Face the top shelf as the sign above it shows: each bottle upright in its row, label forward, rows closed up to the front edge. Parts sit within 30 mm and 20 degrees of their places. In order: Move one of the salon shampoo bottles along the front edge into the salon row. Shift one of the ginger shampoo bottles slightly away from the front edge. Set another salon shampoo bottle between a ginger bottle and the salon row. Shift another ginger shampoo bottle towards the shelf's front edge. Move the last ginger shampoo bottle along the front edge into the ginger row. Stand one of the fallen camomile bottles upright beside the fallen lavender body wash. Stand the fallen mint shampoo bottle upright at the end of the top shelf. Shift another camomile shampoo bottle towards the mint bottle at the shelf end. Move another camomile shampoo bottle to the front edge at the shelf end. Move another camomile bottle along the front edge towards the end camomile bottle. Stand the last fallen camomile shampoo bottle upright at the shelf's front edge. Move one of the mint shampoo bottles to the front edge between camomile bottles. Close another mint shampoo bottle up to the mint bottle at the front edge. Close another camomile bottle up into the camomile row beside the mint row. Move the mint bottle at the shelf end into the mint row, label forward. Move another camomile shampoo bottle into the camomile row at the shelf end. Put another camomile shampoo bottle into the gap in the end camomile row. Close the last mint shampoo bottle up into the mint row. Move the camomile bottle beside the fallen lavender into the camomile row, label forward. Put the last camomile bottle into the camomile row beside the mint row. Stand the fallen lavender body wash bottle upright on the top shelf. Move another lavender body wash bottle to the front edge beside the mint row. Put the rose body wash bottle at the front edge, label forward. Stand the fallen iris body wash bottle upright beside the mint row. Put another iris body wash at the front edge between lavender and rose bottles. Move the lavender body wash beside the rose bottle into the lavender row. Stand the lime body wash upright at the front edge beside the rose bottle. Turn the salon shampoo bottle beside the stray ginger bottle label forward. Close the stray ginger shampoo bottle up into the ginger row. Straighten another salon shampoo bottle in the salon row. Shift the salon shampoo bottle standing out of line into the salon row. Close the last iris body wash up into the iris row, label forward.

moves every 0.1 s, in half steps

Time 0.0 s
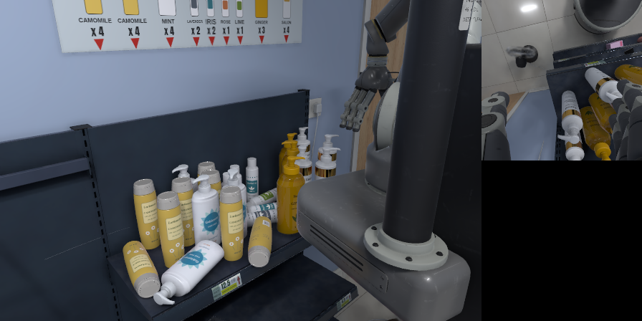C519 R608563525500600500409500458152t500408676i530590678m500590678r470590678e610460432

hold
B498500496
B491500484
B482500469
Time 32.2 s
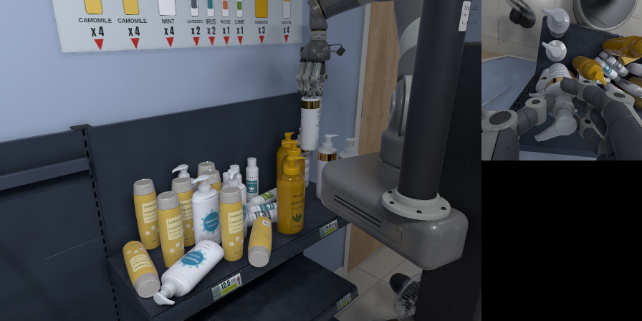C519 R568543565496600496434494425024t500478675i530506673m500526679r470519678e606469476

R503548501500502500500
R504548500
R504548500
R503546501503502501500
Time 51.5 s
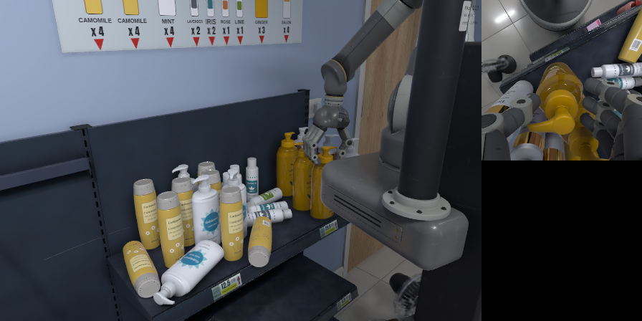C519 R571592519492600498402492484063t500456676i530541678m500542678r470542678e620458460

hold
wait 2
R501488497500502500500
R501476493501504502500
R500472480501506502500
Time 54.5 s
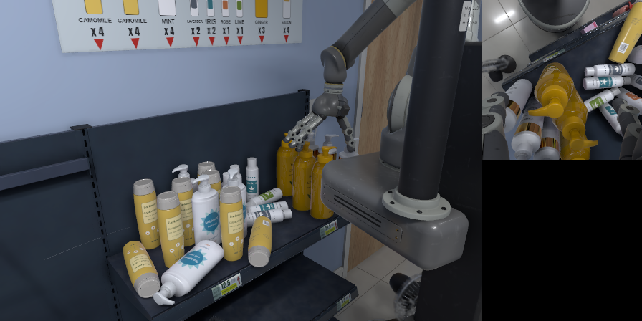C519 R568582516492600498402492483152t500407676i530625657m500590678r470624657e619453453

R443500447500496500500t500505500m500496500
R430502433500494500500t500513500m500488500
R420502422500494500500m500488500
R417500420500494500500t500510500m500489500e461482487
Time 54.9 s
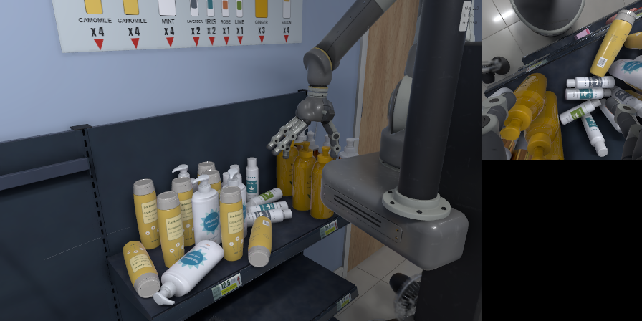C519 R552582500492600498402492479135t500419676i530625657m500578678r470624657e611448450

R417500421500492500500t500508500m500489500
R416502422499492503500t500507500m500489500
R415502420499494503500t500506500m500489500
R416502422498494501500t500507500m500489500
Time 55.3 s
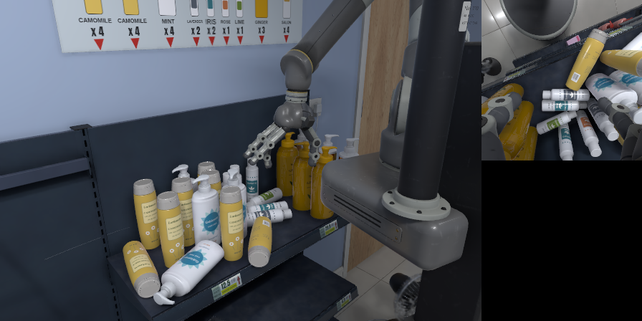C519 R534583483492600498404492475114t500427677i530625657m500564678r470624657e601445448

R417502421498492501500t500507500m500489500
R416504422501492502500t500508500m500489500
R416508422500494500500t500508500m500489500
R417512426500496500500t500509500m500495500
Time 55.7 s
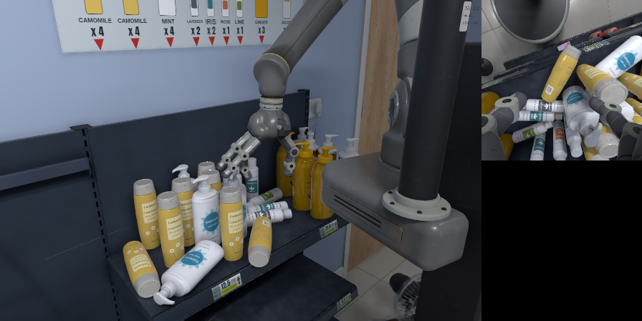C519 R515584465493600498405493470092t500435677i530625657m500551678r470624657e588444448

R420516431500496500500t500509499m500495500e438514524
R424520436499498498500t500509499m500496500e438522533
R427524441501498497500t500509500m500497500e428526526
R427530448501498497500t500503500m500499500
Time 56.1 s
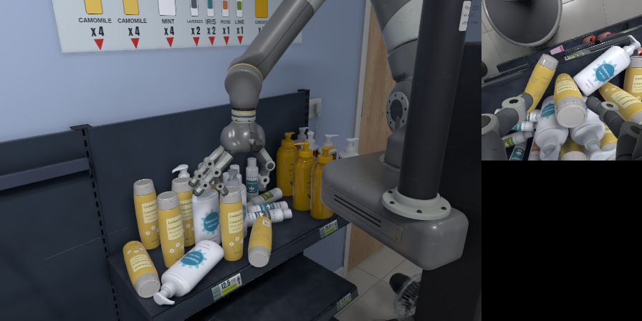C519 R500588453495600498405495468080t500444676i530625657m500548678r470624657e572448453

R426532450501498497500t500504500i500498502m500490499r500498502
R424536454502498495500t500502500i500500499m500499500r500501500
R417544454504498494500t500505500
R409550456504496494500
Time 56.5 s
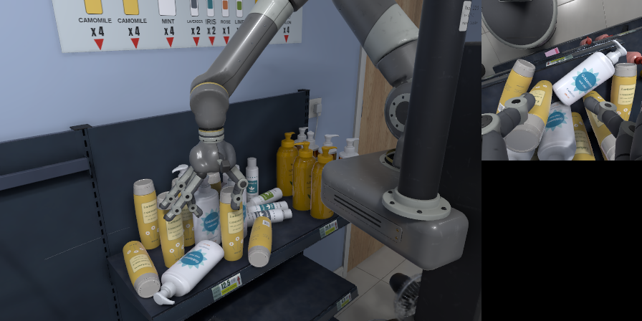C519 R480598441501600500406501467074t500448676i530621660m500545678r470625656e551457456

R405550462504494494500i500503497
R405552467504492494500i500503497
R402554470504490494500i500503497e404578492
R402554473504490494500e410582486
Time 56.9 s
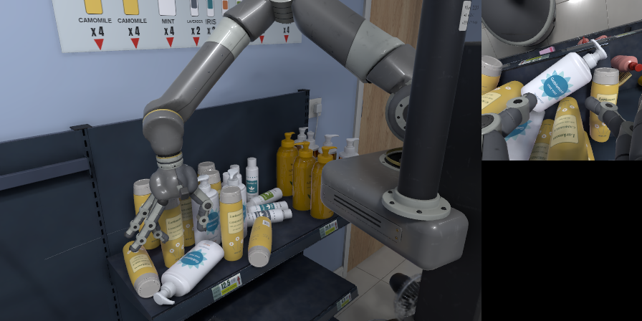C519 R459610434507600503408508461073t500450676i530619662m500546678r470625657e528474455

R402552475503490497500i500503497
R408548477503490497500i500503497
R420542480503492497500i500503497
R438534485504494498500i500503497
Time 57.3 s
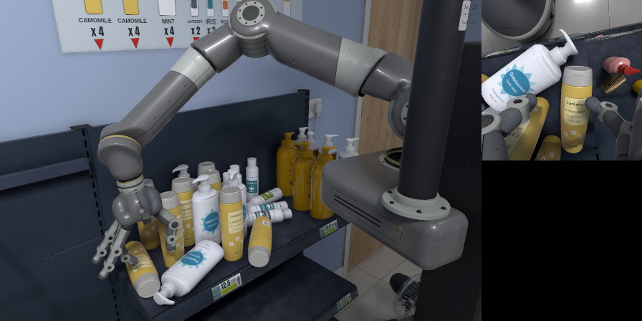C519 R440621429512599505411513456073t500450676i530616664m500546678r470625657e510492448

R456524491502496499500i500504496
R472514496503496501500
R479510497i500506495
R485508496500498500500
